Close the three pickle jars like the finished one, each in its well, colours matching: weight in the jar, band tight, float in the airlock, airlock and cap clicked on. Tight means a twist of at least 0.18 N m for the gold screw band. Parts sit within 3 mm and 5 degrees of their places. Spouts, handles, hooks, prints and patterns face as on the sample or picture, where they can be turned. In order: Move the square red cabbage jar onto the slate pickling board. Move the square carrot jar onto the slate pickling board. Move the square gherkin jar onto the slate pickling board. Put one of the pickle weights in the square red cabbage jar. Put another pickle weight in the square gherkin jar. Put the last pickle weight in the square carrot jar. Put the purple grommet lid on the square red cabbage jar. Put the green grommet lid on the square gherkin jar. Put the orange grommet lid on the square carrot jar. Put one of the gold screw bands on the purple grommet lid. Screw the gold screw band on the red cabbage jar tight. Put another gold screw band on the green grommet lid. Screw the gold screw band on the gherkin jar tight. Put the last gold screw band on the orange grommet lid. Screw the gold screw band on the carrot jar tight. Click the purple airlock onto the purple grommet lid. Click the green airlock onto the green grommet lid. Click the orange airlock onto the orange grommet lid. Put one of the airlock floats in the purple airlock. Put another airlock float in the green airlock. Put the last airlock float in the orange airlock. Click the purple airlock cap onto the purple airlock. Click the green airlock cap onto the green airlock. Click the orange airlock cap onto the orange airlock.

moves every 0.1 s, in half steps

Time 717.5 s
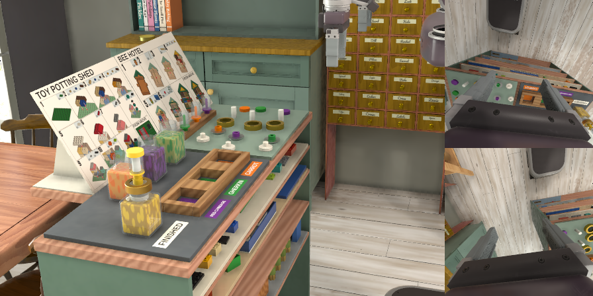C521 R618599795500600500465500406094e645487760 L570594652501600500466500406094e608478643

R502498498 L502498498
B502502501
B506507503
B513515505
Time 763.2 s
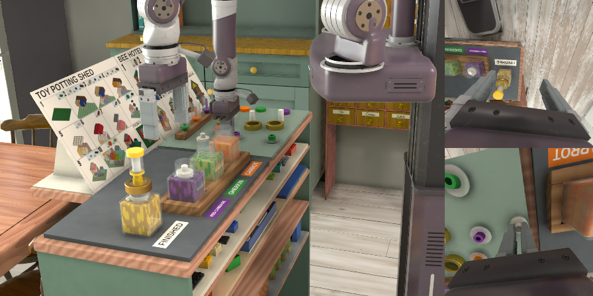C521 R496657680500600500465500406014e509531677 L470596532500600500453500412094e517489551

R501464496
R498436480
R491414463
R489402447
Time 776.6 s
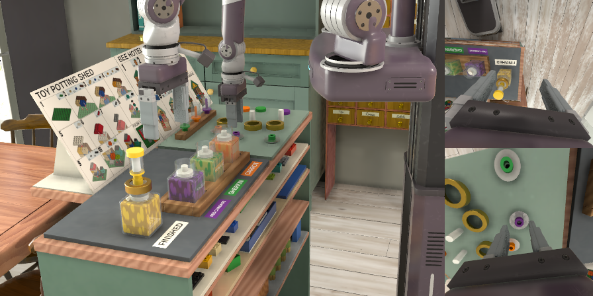C521 R502651703500600500464500407042e516525695 L470595533500600500453500412094e517489552

hold
hold
hold
hold
hold
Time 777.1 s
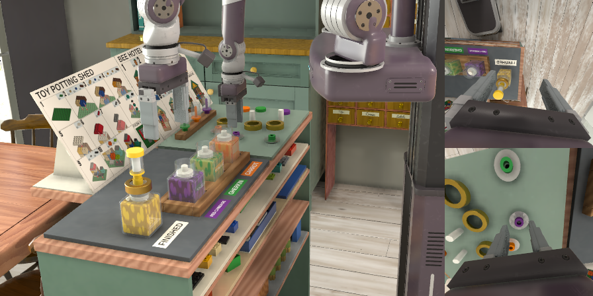C521 R502651702500600500464500407042e516525695 L470595533500600500453500412094e517490552

hold
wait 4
R502516500
R504532500
R504538500
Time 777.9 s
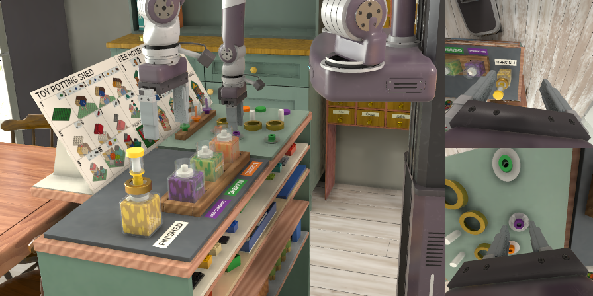C521 R503654702500600500464500407042e515528696 L470595533500600500453500412094e517490552

R502530500
R502518500
R502508500
hold
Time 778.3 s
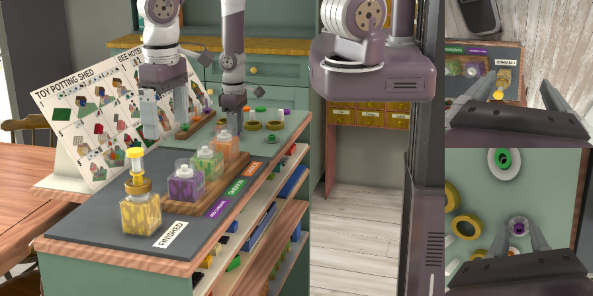C521 R503658702500600500464500407042e514533696 L470595533500600500453500412094e517489552

R502500500
R502498500500500500470
hold
hold
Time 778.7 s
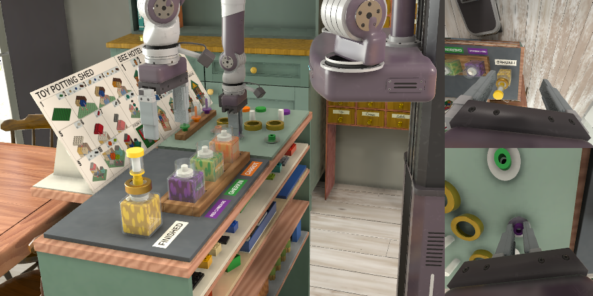C521 R503659702500600500464500407020e514533696 L470595533500600500453500412094e517490552

hold
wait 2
R502484500
R500468496
R492446471
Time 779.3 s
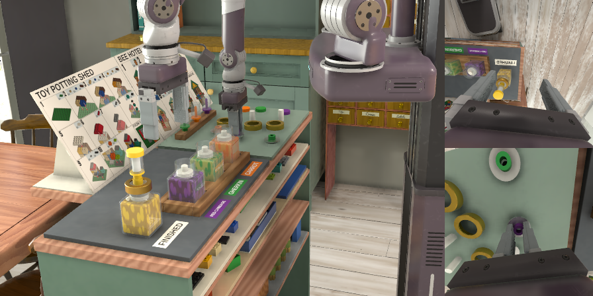C521 R502656702500600500464500407020e514530696 L470595533500600500453500412094e517490552

R485432441
R478426418
R476432406
R476438402
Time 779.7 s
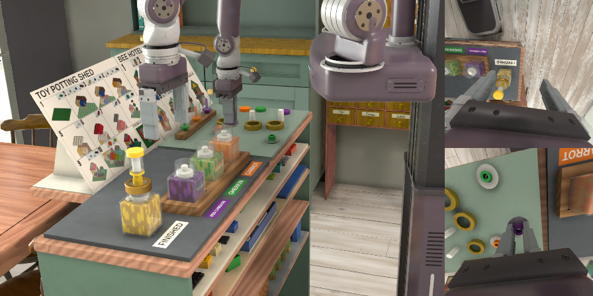C521 R498642687500600501464501407020e514517682 L470596532500600500453500412094e517490552

R474438400
R474442402
R474448400
R473460395
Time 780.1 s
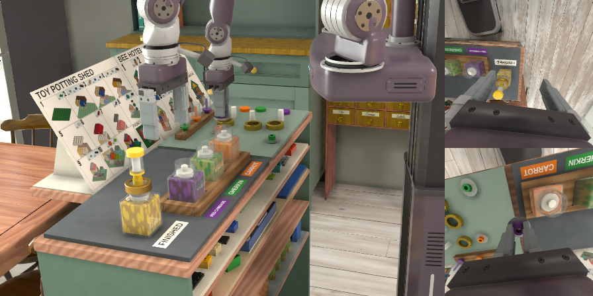C521 R493631669500600501464501407020e516507665 L470596532500600500453500412094e517490552

R470472389
R470484387
R470492387
R470496387
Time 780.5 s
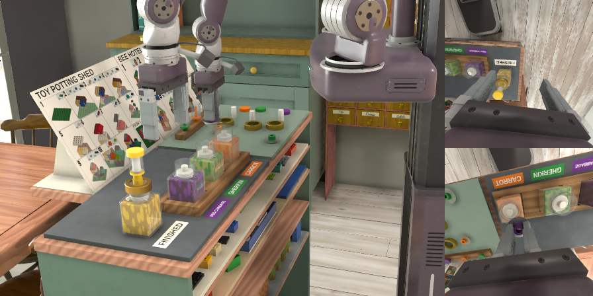C521 R486626644500600501464501407020e517507650 L470596532500600500453500412094e517490552

R470498387
R472496389
R470496387
R470496387
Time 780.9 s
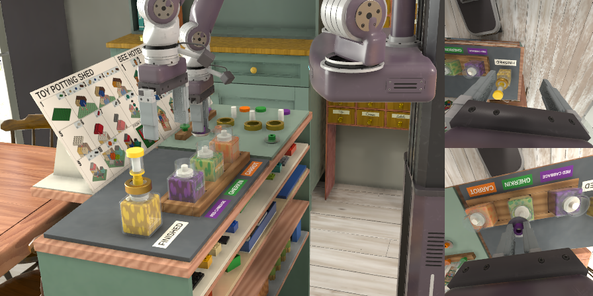C521 R479626620500600500464501407020e517512636 L470596532500600500453500412094e517489552

R470498387
R470498387
R473502397
R480510420
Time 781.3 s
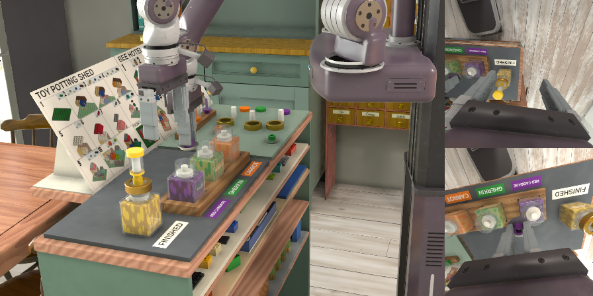C521 R472626597501600500464501407020e516522624 L470596532500600500453500412094e517489552

R488516449
R495512476
R499504494
hold
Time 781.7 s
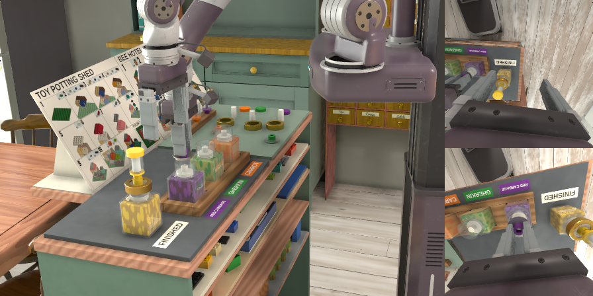C521 R470628590500600500464500407020e516528621 L470596532500600500453500412094e517489552

hold
hold
hold
hold
hold
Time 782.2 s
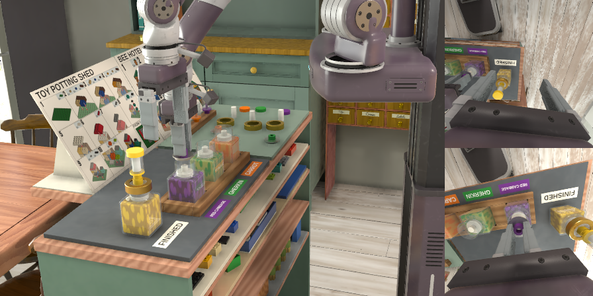C521 R470628590500600500464500407020e516528621 L470596532500600500453500412094e517489552

R504504501
R506512501
R506518499
R504520501
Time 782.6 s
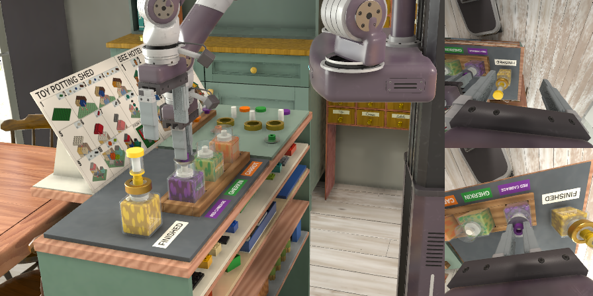C521 R471631590500600500464500407020e516529620 L470596532500600500453500412094e517489552

R504512501
hold
R502500502
hold
R502500502500500500514
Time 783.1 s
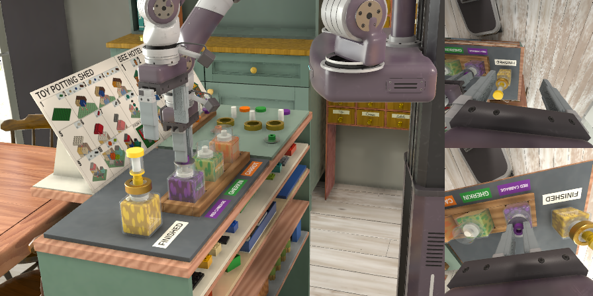C521 R471632590500600500464500407020e516531620 L470596532500600500453500412094e517489552

hold
hold
hold
R502496502
R502484502
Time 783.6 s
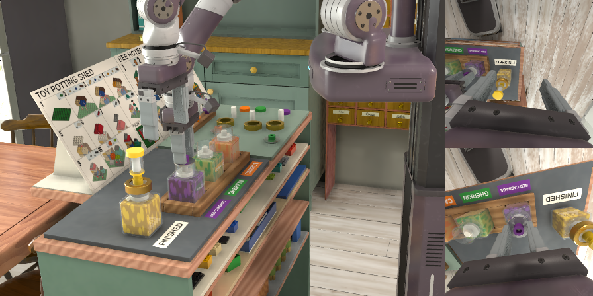C521 R471632590500600500464500407034e516531620 L470596532500600500453500412094e517489552

R505470507500500500508
R523466537
R541470570
R551482590
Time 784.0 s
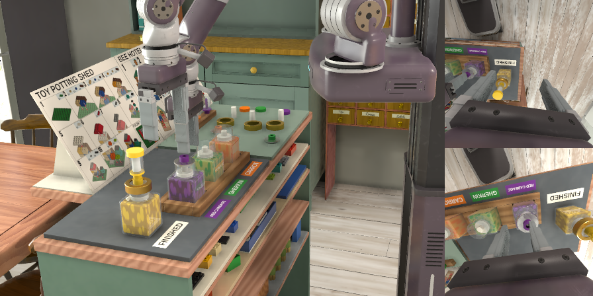C521 R475627597500600500464500407042e517521624 L470596532500600500453500412094e517489552

R557494600
R559502604
R559504604
R559506604502500500500
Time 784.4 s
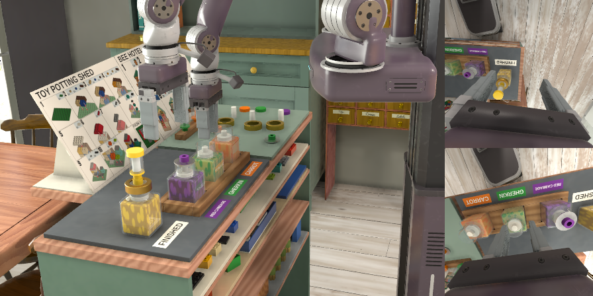C521 R486627617500600499464499407042e520510634 L470596532500600500453500412094e517490552

R561506603e500470548 Le498504500
R561506603
R559506602
R559506604
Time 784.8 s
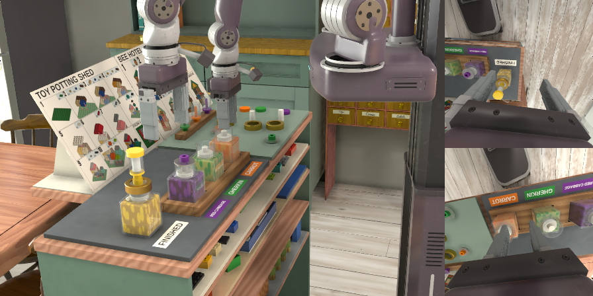C521 R497628635500600500464499407042e520505645 L470596532500600500453500412094e518490552

R559508604
R557516602
R557524600
R556530596
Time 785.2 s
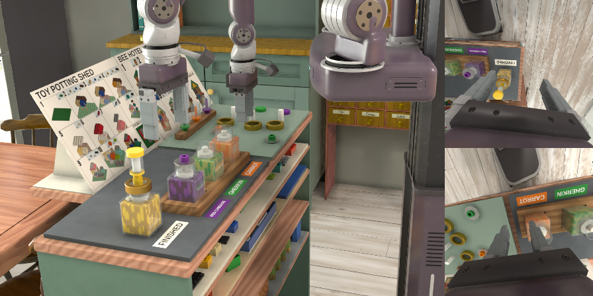C521 R509631656500600500464500407042e519505659 L470596532500600500453500412094e517490552

R554536594e495534587 Le500502500
R552540594
R554544594
R552548592
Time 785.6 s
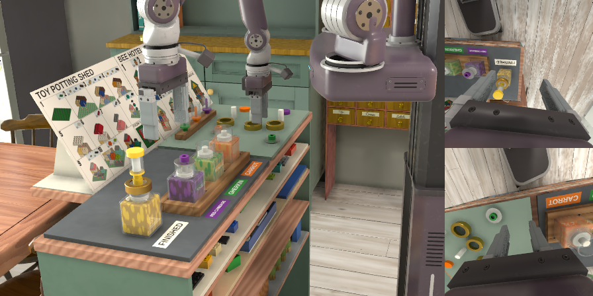C521 R521640678500600499464499407042e518513679 L470595532500600500453500412094e518490552

R549546585
R540544566
R525538543
R513524521
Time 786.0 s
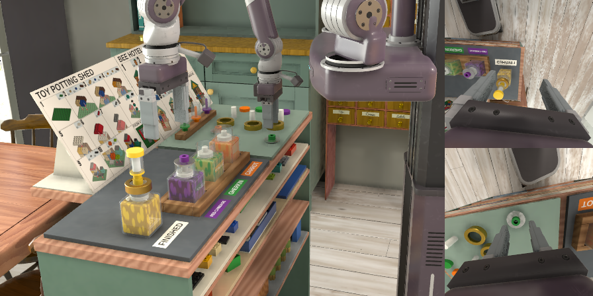C521 R529649691500600500464500407042e521523695 L470595533500600500453500412094e518490552

hold
hold
hold
hold
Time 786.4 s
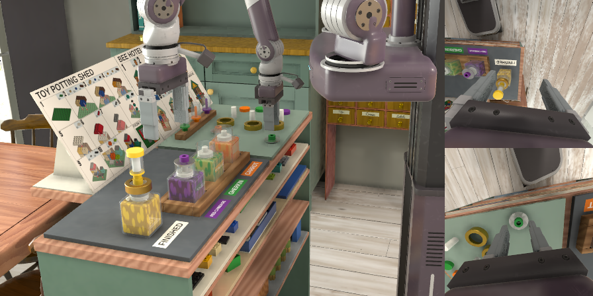C521 R529650692500600501464501407042e521524696 L470596532500600500453500412094e518490552

hold
hold
R502516502
R502534502
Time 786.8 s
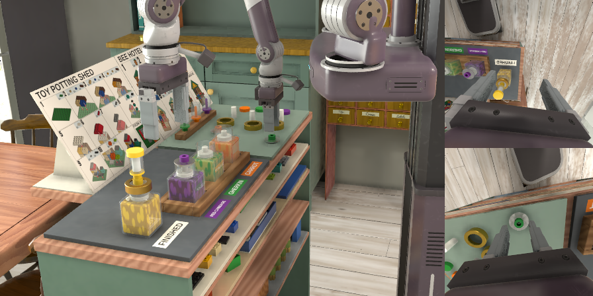C521 R530653692500600501464501407042e521525696 L470595533500600500453500412094e518490552

R502538502498500500500
R502532502
R502518500
R502508500
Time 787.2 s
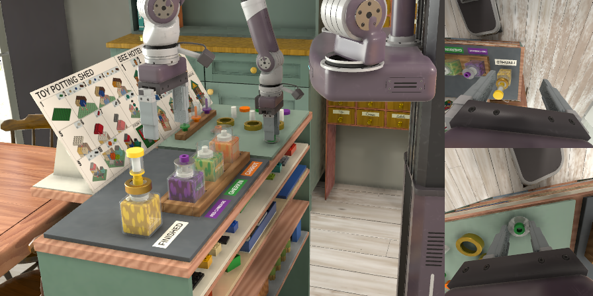C521 R529659692500600500464500407042e520532698 L470595533500600500453500412094e518490552

hold
R502500500
R502500500500500500470
hold
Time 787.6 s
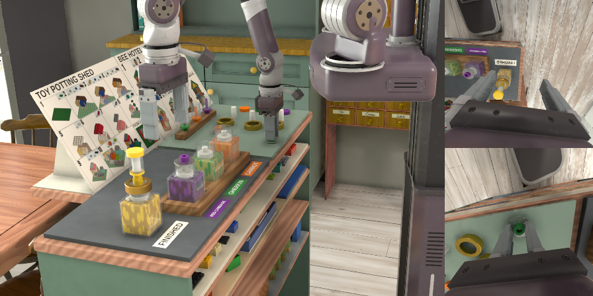C521 R529659692500600500464500407028e520533698 L470595533500600500453500412094e518490552

R502498500
hold
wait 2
R502484500
R500468496
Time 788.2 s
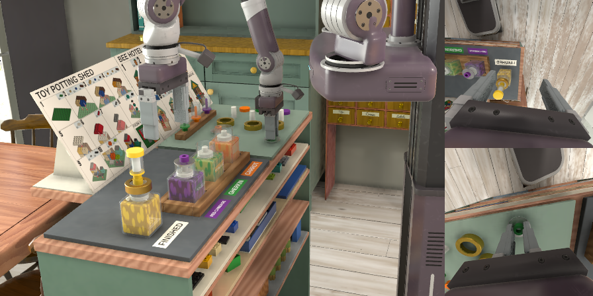C521 R529658692500600500464500407021e520532698 L470595533500600500453500412094e518490552

R485448476
R470436451
R457434431
R452438419
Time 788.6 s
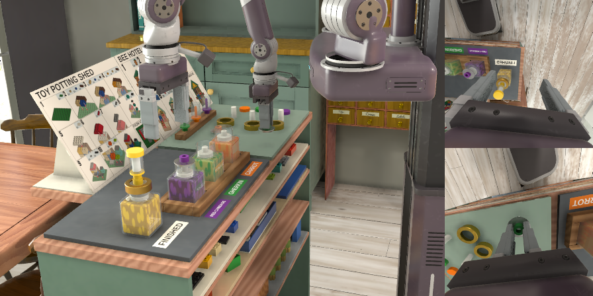C521 R525648686500600500464500407021e518519685 L470595533500600500453500412094e518490552

R450442420
R450442420
R450444422
R450448420500500500500
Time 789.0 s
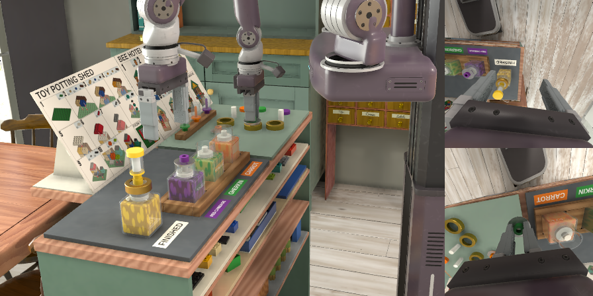C521 R513634667500600500464500407021e519507666 L470596532500600500453500412094e518490552

R447456416
R445468412
R442480408
R440486405
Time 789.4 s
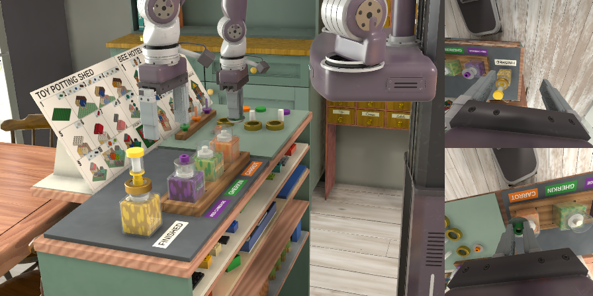C521 R501627649500600501464501407021e520503652 L470596532500600500453500412094e518490552

R442492406
R442494406
R442498408
R445500414
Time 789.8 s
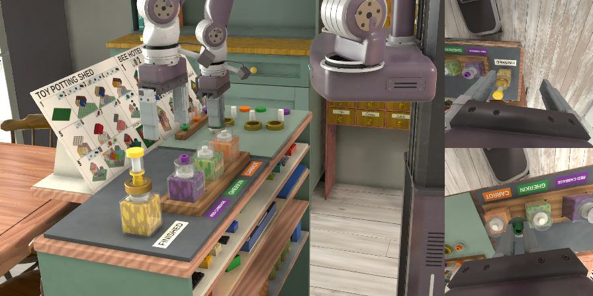C521 R489626629501600501464501407021e519507640 L470596532500600500453500412094e518490552

R460510436498500502500
R475516459
R488512481
hold
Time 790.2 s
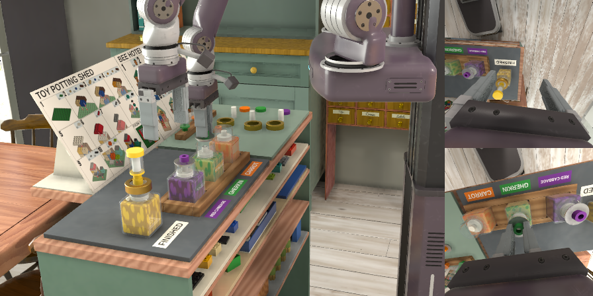C521 R482628620500600500464501407021e517512635 L470596532500600500453500412094e518490552

hold
hold
hold
hold
hold
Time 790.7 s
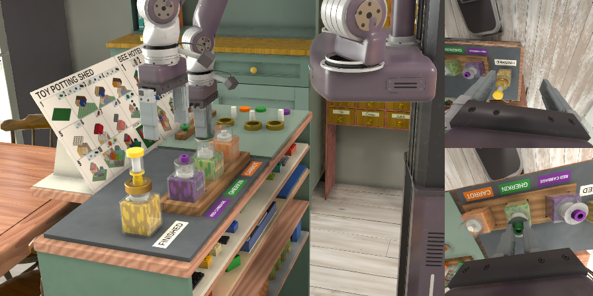C521 R482628619500600500464500407021e517512635 L470596532500600500453500412094e518490552

hold
R504506501
R506512501
R506518499
R502518500
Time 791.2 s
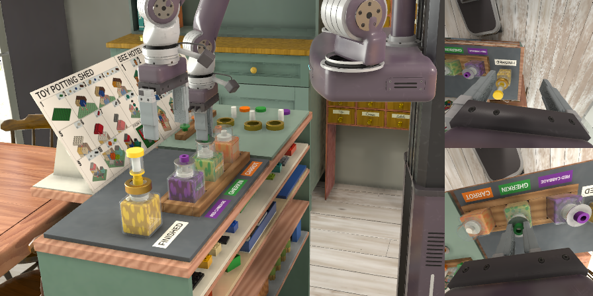C521 R482631619500600500464500407021e516514634 L470596532500600500453500412094e518490552

R502512502
hold
hold
R502500502500500500514
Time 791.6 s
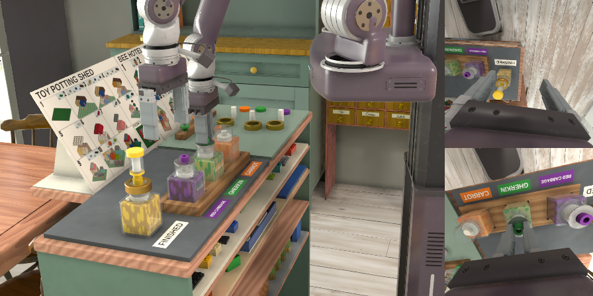C521 R482632619500600500464500407021e516515634 L470596532500600500453500412094e518490552

hold
R502500502
hold
R502490502
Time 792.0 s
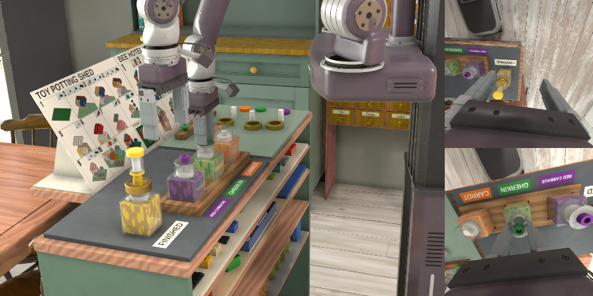C521 R482633619500600500464500407035e515516634 L470596532500600500453500412094e518490552

R502476502
R505468522500500500507
R507468556
R507478586
